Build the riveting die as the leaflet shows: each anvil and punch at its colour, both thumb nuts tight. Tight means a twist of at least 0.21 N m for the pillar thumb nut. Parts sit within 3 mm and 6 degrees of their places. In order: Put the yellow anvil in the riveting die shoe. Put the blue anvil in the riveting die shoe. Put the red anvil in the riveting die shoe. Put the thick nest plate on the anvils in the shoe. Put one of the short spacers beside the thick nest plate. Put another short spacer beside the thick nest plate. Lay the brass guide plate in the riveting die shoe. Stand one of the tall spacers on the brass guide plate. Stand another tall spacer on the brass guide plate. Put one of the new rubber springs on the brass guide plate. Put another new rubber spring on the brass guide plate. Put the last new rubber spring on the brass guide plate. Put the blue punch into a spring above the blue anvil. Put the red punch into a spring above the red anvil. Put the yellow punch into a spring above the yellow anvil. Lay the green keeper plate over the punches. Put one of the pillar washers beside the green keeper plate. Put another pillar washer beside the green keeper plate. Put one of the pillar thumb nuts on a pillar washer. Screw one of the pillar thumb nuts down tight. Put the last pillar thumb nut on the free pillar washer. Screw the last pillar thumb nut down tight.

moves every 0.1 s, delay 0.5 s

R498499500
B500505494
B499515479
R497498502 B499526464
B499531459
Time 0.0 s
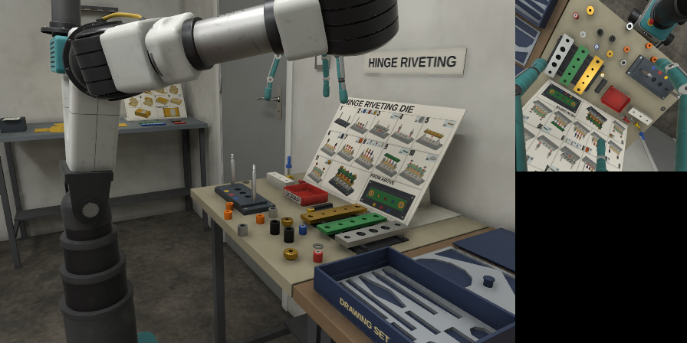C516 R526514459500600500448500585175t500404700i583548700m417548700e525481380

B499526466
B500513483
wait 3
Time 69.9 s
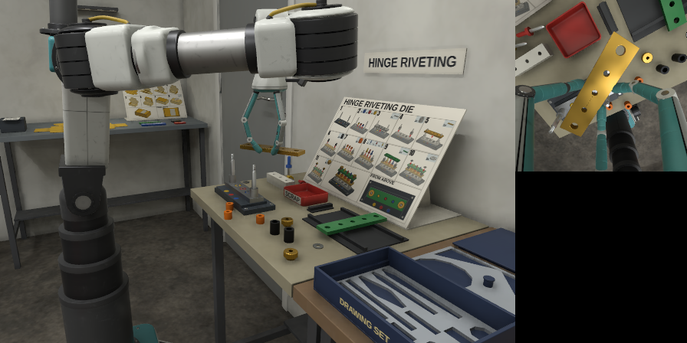C516 R499548486500600500442500419042t500465699i520513698m480512698e519488403

R490523505500517500500e501508504
R495516503500511500500
hold
hold
hold
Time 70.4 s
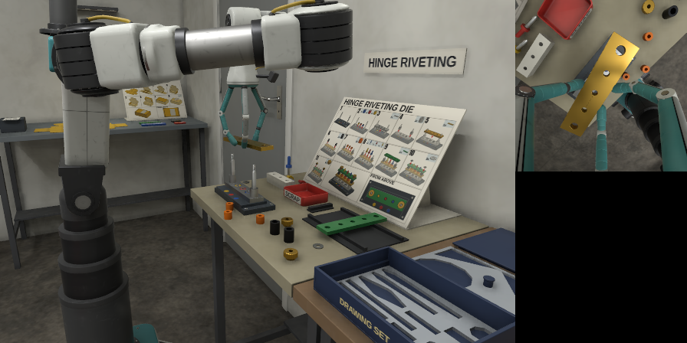C516 R485549494500600500417500444042t500465699i520513698m480512698e520488414

hold
R498498500
R497499500500500498500
R497500500
R497500500500500497500
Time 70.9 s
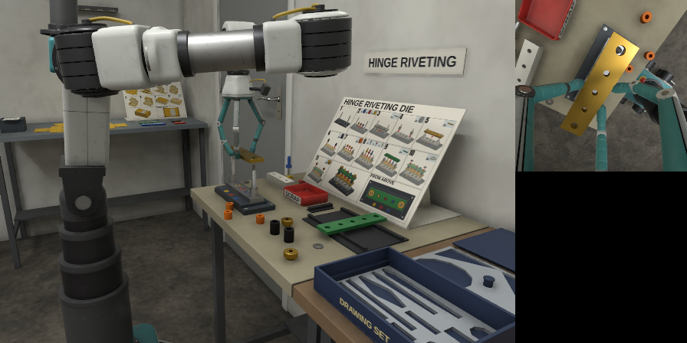C516 R483555495499600500411499454042t500465699i520513698m480512698e520489415

R497501500
R497501500
R498502501
R498503501
R499504501
R499505500
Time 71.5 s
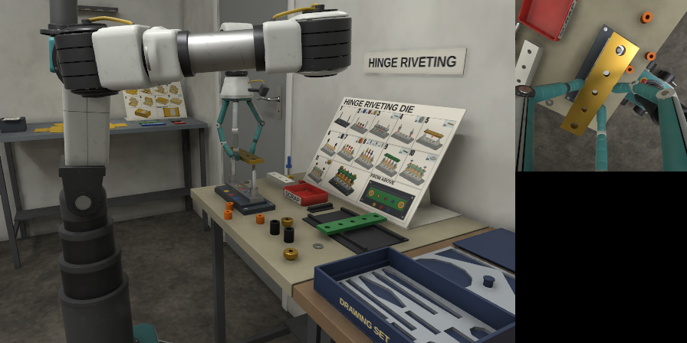C516 R483556495501600500411501454042t500465699i520513698m480512698e520489416

R499505500
R498505500
R498504500
R498504500
R499503500
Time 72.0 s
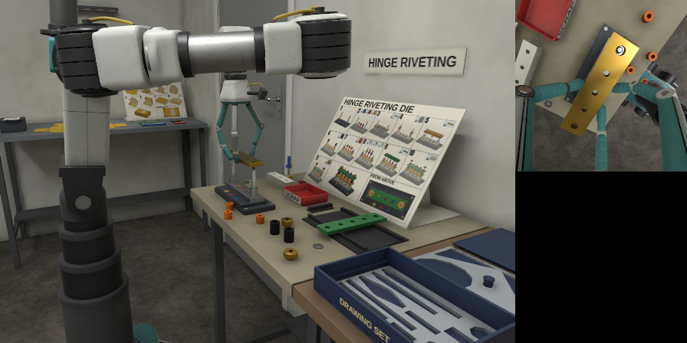C516 R483558495502600500411502454042t500465699i520513698m480512698e521490416

R499503501
R499502501
hold
hold
hold
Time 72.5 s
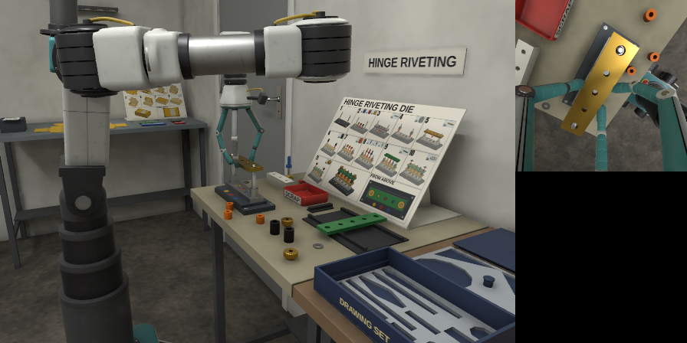C516 R483561495502600500411502454042t500465699i520513698m480512698e521492416

R498504500
R498511500
R498516500t500519495i499488497m502488497
R499517501
R499515500
R499512500
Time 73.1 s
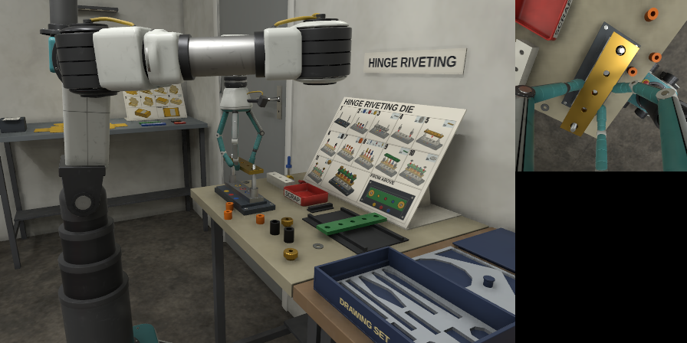C516 R483562495502600500411502454042t500465699i520513698m480512698e521493416

R499510500
R498509501t500515497i498493499m502493499
R498506501t500505499i500497499m500497499
Rt500499500i501500500m499500500
Rt500499500m499500500
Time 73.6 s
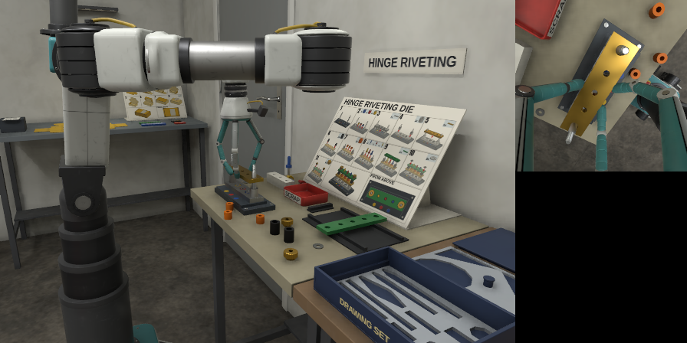C516 R483570495502600500411502454042t500465699i520513698m480512698e521497416

Rt500498500i502500500m498500500
Rt500498500i503501500m497501500
Rt500495500i508503501m492503501
Ri512505501m488505501
Rt500499500i509504501m491504501
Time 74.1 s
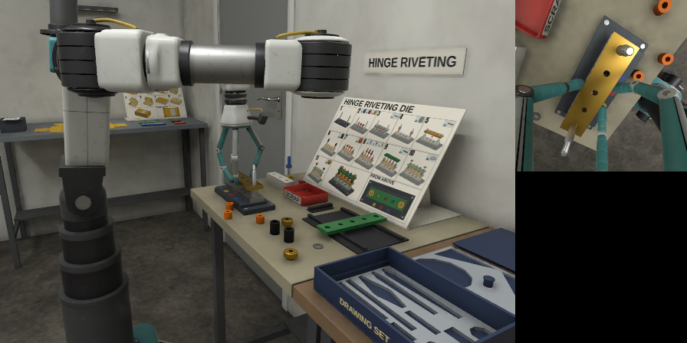C516 R483573495502600500411502454043t500464699i520514698m480513698e521499416

Rt500502500
Rt500503500
hold
hold
Ri501500500
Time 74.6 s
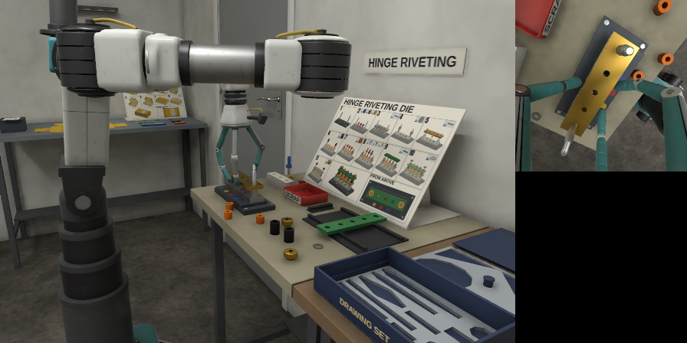C516 R483573495502600500411502454062t500458699i530518699m470518699e521499416

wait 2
R499490500
R499479500
R500462499
R501449496t500503500i498499500m502499500e500473489
R506447484500500501500t500508500i493496500m507496500e497472477
R512454470t500512500i490494500m510494500
R517473456t500512500i490494500m510494500
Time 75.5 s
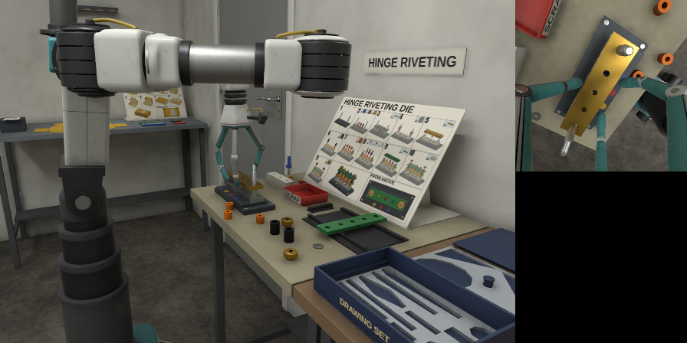C516 R483573495502600500411502454063t500461699i533519699m467519699e521498416

R521492448t500503499i496498499m504498499
R523508443t500508498i489494497m511494497
R524516442t500499500i500500501m500500501
R524518442t500506499i494497499m506497499
R524519443499500500500t500499502i503502502m496502502
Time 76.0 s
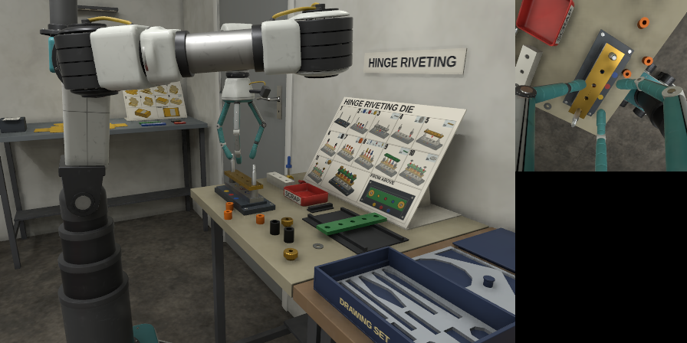C516 R486553489501600501411502455044t500472699i525514699m475514699e519488405

R523521444t500503500i496497499m504498499
R523524445t500498501i503502501m497502501
R520533452
R516540461499500500500e469510459
R509540475
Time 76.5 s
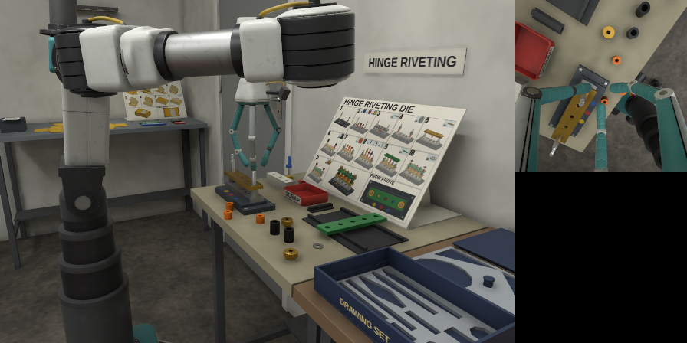C516 R496557465501600501411501454028t500479698i517510698m483510698e510494375

R505533488
R501520496500500500500m499500500
hold
hold
hold
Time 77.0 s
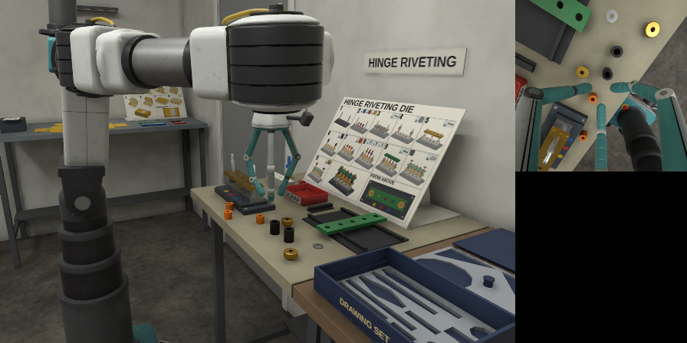C516 R504569446500600501411500454032t500477699i520512699m481512699e499498357

hold
R499506501
R499512501
R499518501
R499518500
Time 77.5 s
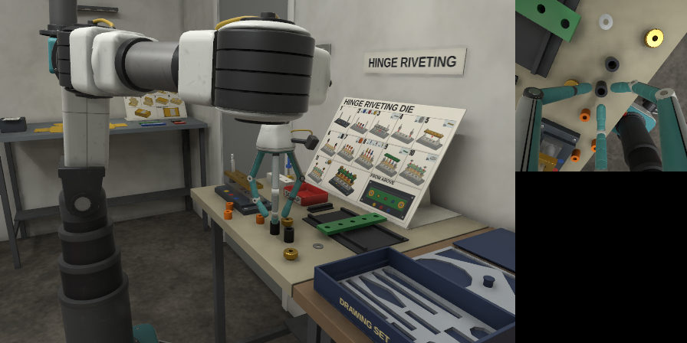C516 R505578442500600500411500454033t500477699i520512699m480512699e496500355

R499513500
hold
hold
Rt500502500i499499500m502499500
Rt500508500i494496500m507496500
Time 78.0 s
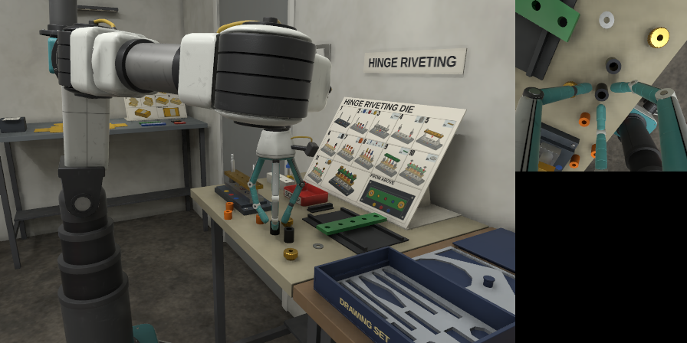C516 R505582443500600500411500454033t500477699i520512699m480512699e496501355

Rt500501500i499499500m501499500
Rt500505498i493496498m506496498
Rt500502500i499499500m501499500
Ri497498501m503499501
Rt500502501i498499501m498502501
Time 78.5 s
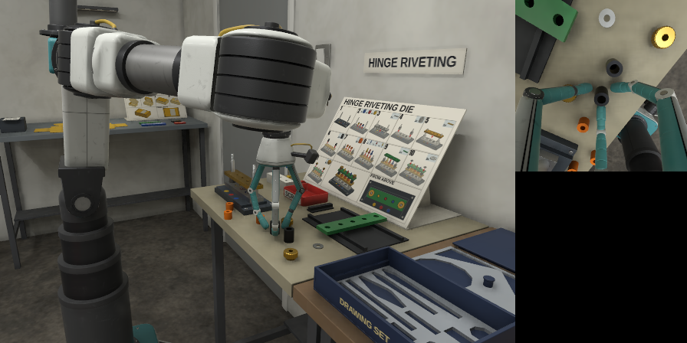C516 R506585442500600500411500454028t500480699i518511699m482510699e496502355

Rt500504500i497498500
Rt500503499i497498499m504497499
Rt500506498i492495497m511494497
Rt500504498i493496497m509495497
Rt500505498i491496497m508495497
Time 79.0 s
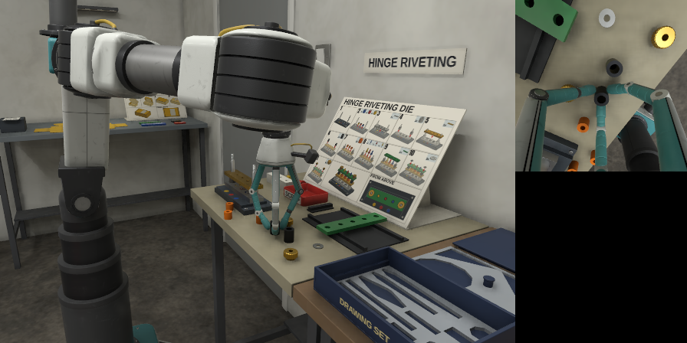C516 R505585443500600500411500454020t500484699i514508699m485508700e496502355

hold
Rt500505498m508495497
Rm509495497
Rt500506498
Ri491496497
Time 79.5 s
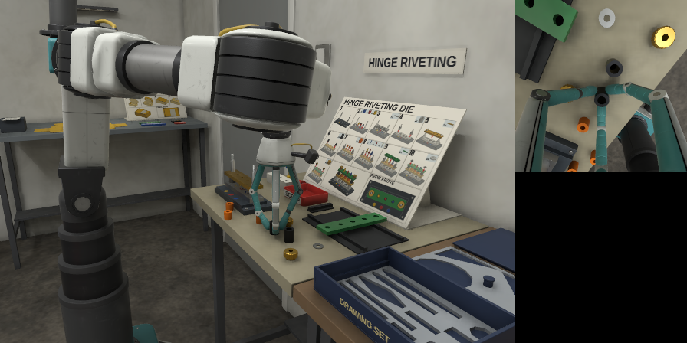C516 R506585442500600500411500454017t500486699i513506699m486508699e496502355

R498494501500499500500m510494496
R498485501500497500500
R498469502500494500500i490495496
R498453503500490500500
R495442509500487500500t500507498m510493496
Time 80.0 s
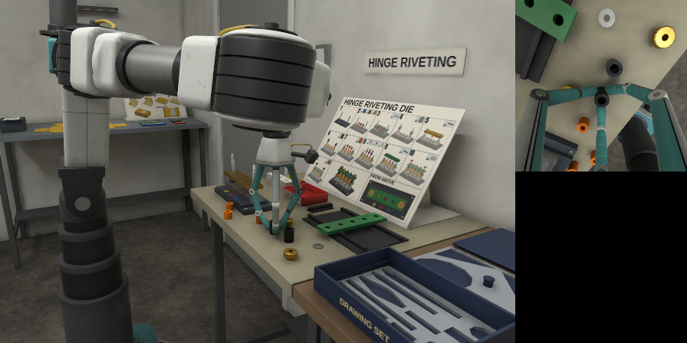C516 R505585442500600500411500454016t500486698i513506699m486508699e496502355

R491440519499484500500m511493496e514482516
R485447533499483500500e524480530
R480458546499483500500
R477469555500484500500
R475478559500485500500
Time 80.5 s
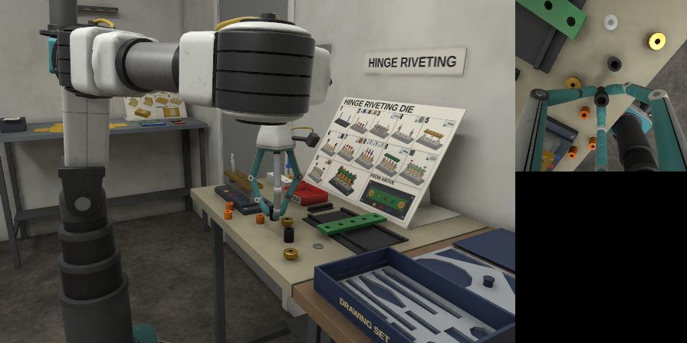C516 R505572444500600501416500446016t500486698i512506699m486508699e497499355

R474484562500485500500
R473486563500486500500i489496496
R472487563500486500500e521490571
R472487563500486500500e516489570
R473487562501486500500e510489569
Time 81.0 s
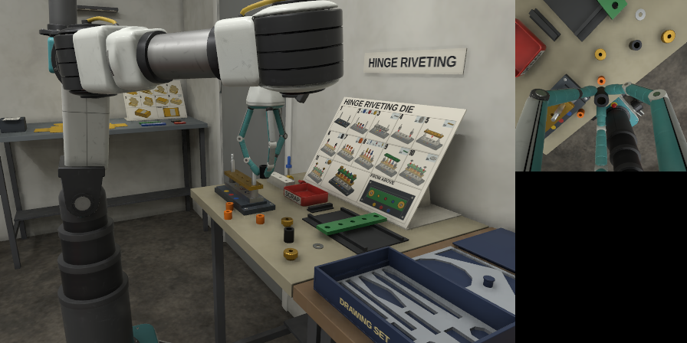C516 R498555462500600500431500428016t500486698i512506699m486508699e510492375

R473487563501486500500e506491568
R473490562501486500500e501492568
R473495561501485500500
R478504551501488500500
R485514534501492500500
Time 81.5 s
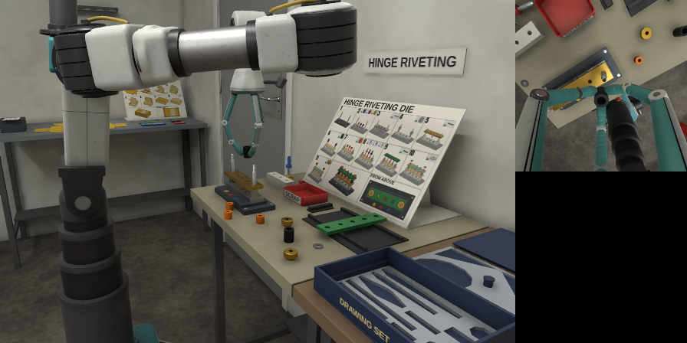C516 R489550485500600499445499416016t500486698i512506699m486508699e519488400

R492516517m512492495
R496511506
Rt501507498
Rt501507498
hold
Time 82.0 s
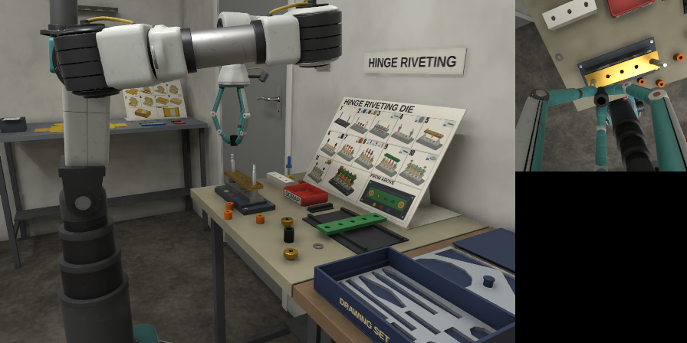C516 R479549509500600500463499407016t500486698i512506698m486508699e520485430

hold
R499500500
R498501500
R498502501499500501500
R498503501
R499507501
R499511500
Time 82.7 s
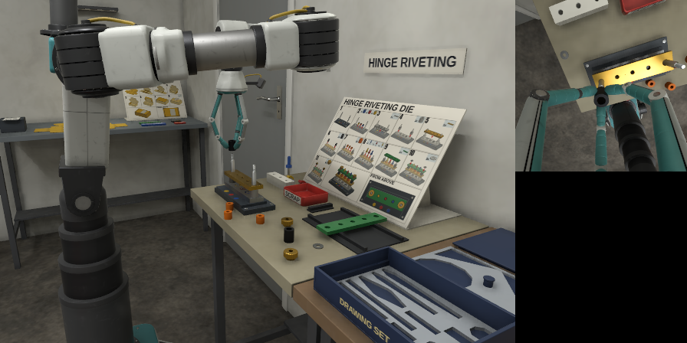C516 R478553512500600500465500406016t500486698i512506698m486508699e519488434

R499516500
R499519501
R498524501
R498528500
R499526500
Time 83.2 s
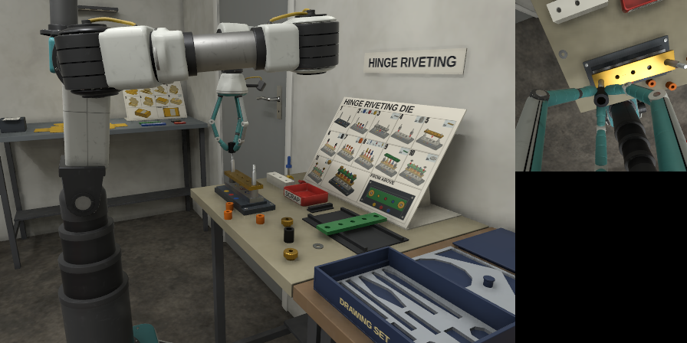C516 R478555512499600500465499406016t500486698i512506698m486508699e519489434

R499520500t501506498i492497497m509494496
R499512500t500502499i497499499m503498499
Rt500499500i501500500m499500500
Rt500499500i501501500m499501500
Rt500498500i502501500m499501500
